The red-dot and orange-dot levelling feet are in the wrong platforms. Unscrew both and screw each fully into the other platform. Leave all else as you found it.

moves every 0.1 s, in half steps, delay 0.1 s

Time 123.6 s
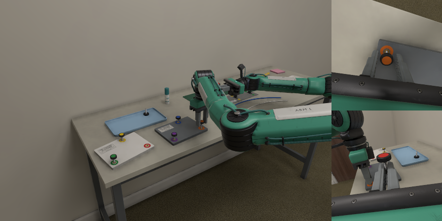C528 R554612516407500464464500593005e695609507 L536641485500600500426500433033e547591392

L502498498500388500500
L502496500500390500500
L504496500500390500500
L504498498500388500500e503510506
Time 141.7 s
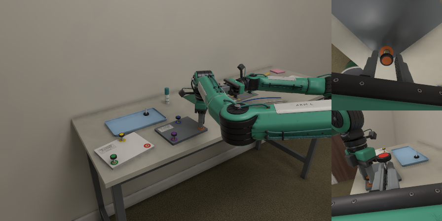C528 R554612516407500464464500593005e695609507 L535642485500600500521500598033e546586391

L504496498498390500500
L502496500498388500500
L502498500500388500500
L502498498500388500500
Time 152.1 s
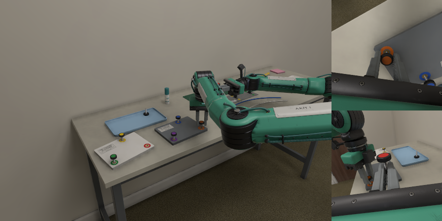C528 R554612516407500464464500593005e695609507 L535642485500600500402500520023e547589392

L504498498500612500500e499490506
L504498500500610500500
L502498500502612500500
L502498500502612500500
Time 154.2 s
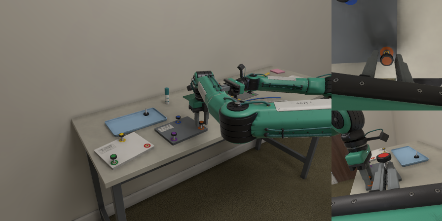C528 R554612516407500464464500593005e695609507 L535642485500600500591500542033e546584392

L502498498500390500500e501502506
L502498500500388500500
L502496500500388500500
L502498498500388500500
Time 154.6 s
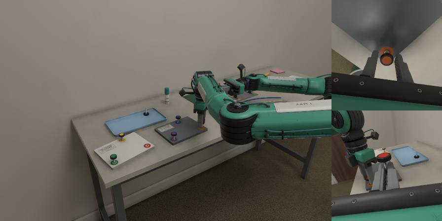C528 R554612516407500464464500593005e695609507 L536642485500600500521500598033e546586392

L502496500500388500500
L502498498498388500500
L504498498498390500500e503504508
L502498500500388500500
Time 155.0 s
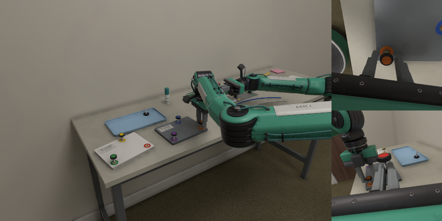C528 R554612516407500464464500593005e695609507 L535642485500600500442500581033e546588392

L502496500500388500500
L502498498500388500500
L502498498500390500500e503508508
L504496498498388500500
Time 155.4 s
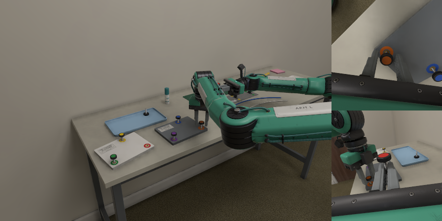C528 R554612516407500464464500593005e695609507 L535642485500600500402500522033e547589392

L504496500498388500500
L502498500500388500500e503508508
L500498498500390500500
L502498498500390500500
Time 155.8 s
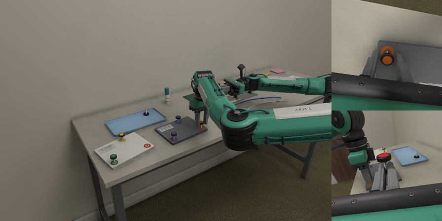C528 R554612516407500464464500593005e695609507 L536642485500600500419500442033e547591392

L504498498500388500500
L502496498500388500500e503508508
L502496498500390500500
L502498498500388500500
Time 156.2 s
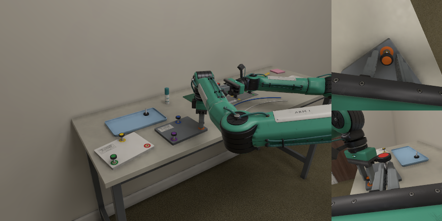C528 R554612516407500464464500593005e695609507 L535642485500600500488500401033e548593392

L504498500500388500500e505512509
L502496500500388500500
L502498498498388500500
L504498498498388500500e505510511
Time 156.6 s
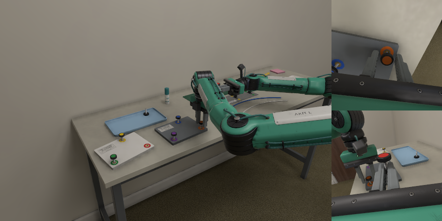C528 R554612516407500464464500593005e695609507 L535642485500600500573500432033e548596392

L504498500500398502495
L502496500500440502500
L502498498500490500495
L502498498500548500500
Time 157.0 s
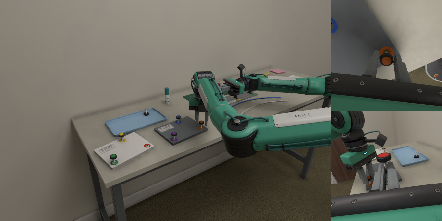C528 R554612516407500464464500593005e695609507 L536642485500600500598500483024e549597393

L502498498500590500495e498488502
L502498498502608500500
L502498498502612500495
L502498498500614500500
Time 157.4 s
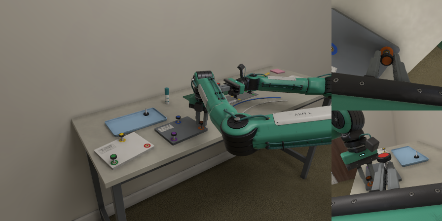C528 R554612516407500464464500593005e695609507 L536642485500600500575500434024e548595392

L502498500500612500500e497484506
L502498500500610500500
L502498500502610500500
L502498500502612500500
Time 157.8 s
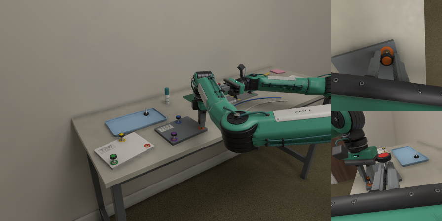C528 R554612516407500464464500593005e695609507 L536642485500600500501500400023e547592392

L502498500502612500500
L502498500502612500500e498488502
L502498500502610500500
L502498500500610500500
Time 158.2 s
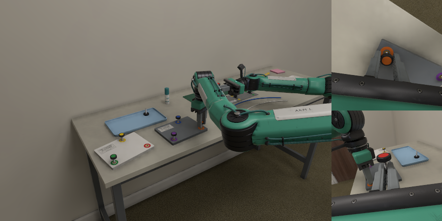C528 R554612516407500464464500593005e695609507 L536642485500600500426500432023e547590392

L502498498500612500500
L502498498502612500500
L502498498502612500500e499492506
L502498498500612500500
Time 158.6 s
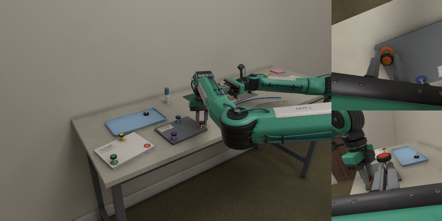C528 R554612516407500464464500593005e695609507 L535642485500600500400500509023e547589392

L504498498500612500500
L504498500500612500500
L504498500500610500500e499488506
L504498500502610500500
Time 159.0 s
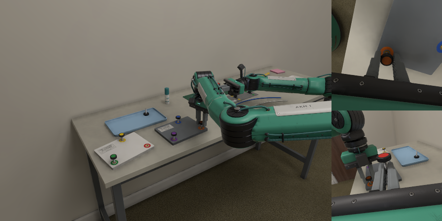C528 R554612516407500464464500593005e695609507 L535642485500600500448500586023e546587392

L502498498502612500500
L502498498500612500500
L502498498502612500500
L502498500502612500500
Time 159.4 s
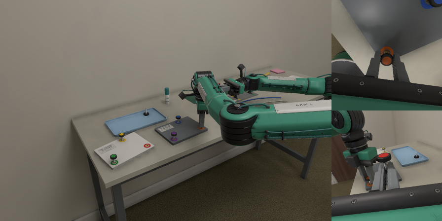C528 R554612516407500464464500593005e695609507 L535642485500600500529500596023e546586392

L502498500502612500500e500490504
L502498500502610500500
L502498498500602500500
L502498498500566500500
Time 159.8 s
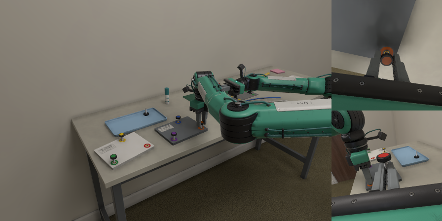C528 R554612516407500464464500593005e695609507 L535642485500600500585500552023e546584392

hold
L502498498500504500500
hold
hold
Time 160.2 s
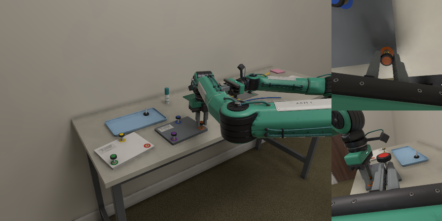C528 R554612516407500464464500593005e695609507 L535642485500600500597500525023e546584392

L502498498500496500510
L502498498500486500500
L502498498500450500500
L504496500500412500500
L504496500500394500500e502500504
